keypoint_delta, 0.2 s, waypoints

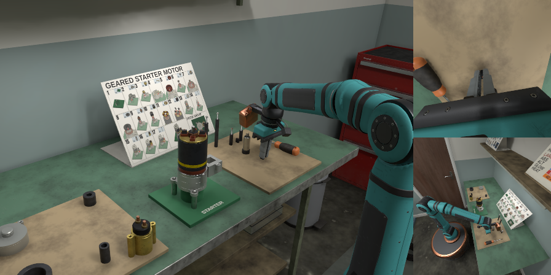R 226 622 1166, -6 100 6, -74 0 -67, 7. Base. Camera 654, 2 44 90, 100 -4 0

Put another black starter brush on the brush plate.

R500494499495501496505501505 B500500500
